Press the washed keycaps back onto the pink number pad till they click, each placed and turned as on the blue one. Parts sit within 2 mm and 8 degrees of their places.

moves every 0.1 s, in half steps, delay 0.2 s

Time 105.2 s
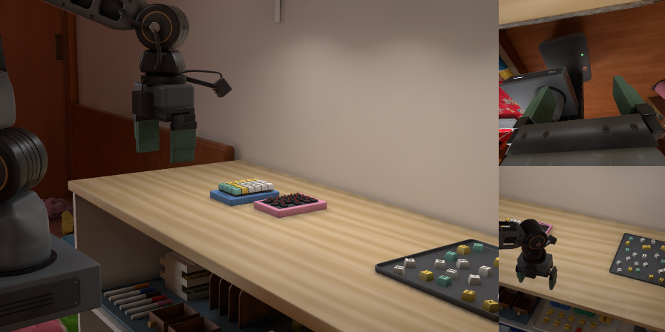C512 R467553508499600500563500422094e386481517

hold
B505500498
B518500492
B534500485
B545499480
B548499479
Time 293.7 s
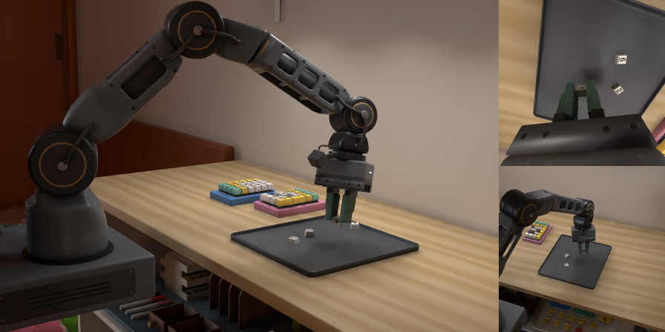C512 R542590549489597477408500540017e474502542

R501492509529396506500
R498498508526398512500
R497500507524398516500
R493502504521400520500
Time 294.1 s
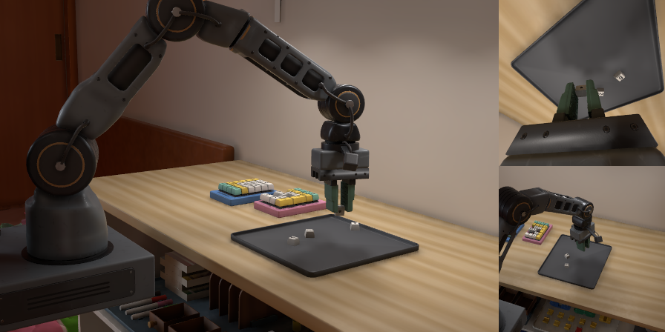C512 R542586551501600496406500467017e468496538

R492500502517398525500
R492500502512396528500
R493500500506396529500
R493500497501398532500
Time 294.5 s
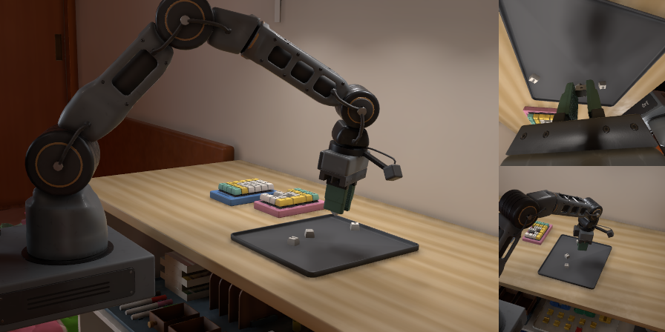C512 R541586552483598508455499411017e473500537

R494498494495398531500
R496498493489400528500
R498498492482400525500
R502500492478398522500
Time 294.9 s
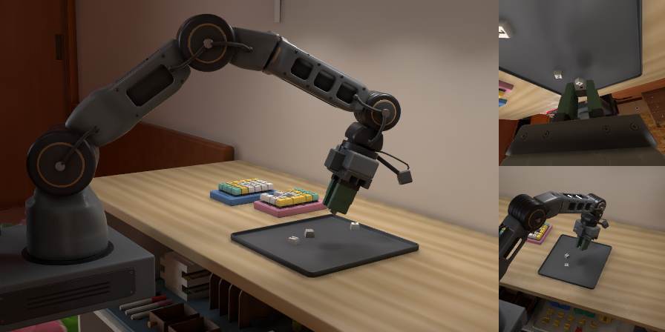C512 R540585551461591487531500405017e481509541

R506506494475398517500
R509516495473400514500
R510526497473410509500
R510532497476422503500
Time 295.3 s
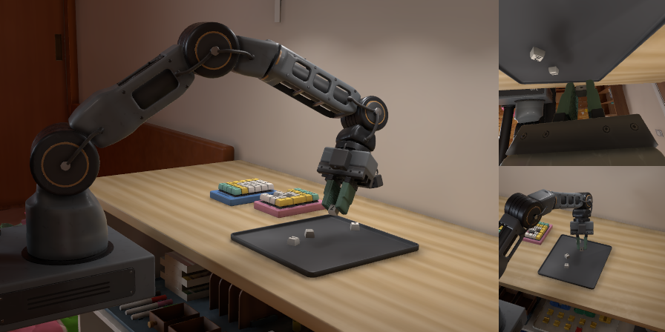C512 R540586549472580447588499452017e481511550

R508532498483442499500
R505528501490462499500
R503516501496482500500
R500506500
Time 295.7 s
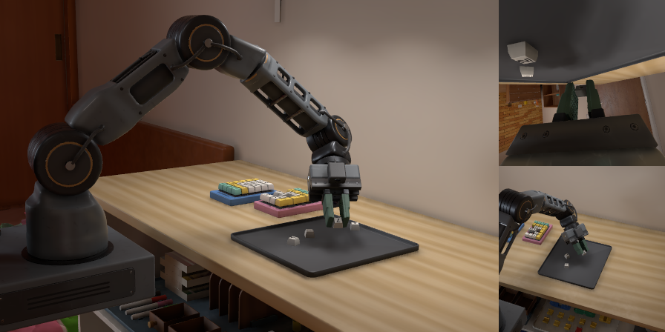C512 R542592549507568427600500509017e476509555

hold
hold
R500512500
R500524500501500497500
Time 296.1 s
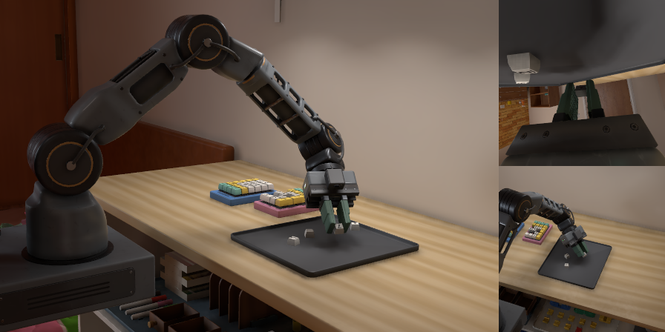C512 R542594549513567427598500517017e476509556

R500524500
R500516500500500500500
R500510500
hold
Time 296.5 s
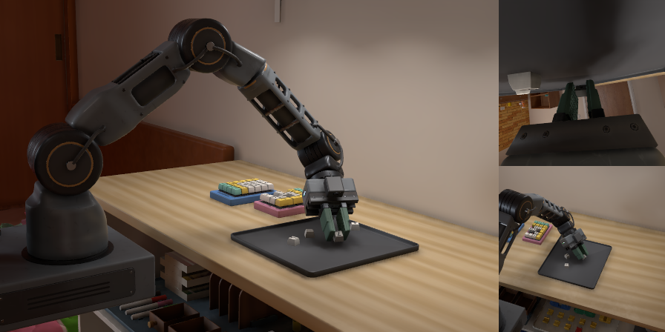C512 R542598549513567427598499517017e477510556

hold
hold
R500500500500500500513
hold
hold
